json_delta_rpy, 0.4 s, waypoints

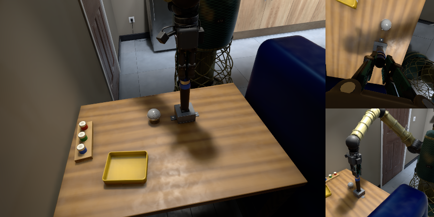R 768 -348 213, -1 0 -100, -100 9 1, 23. Camera 1285 -481 546, -73 7 -68, 16 99 -7

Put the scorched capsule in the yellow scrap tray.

{"arm": {"position": {"x": -0.3, "y": 0.4, "z": 5.0}, "grip": 0.12}}
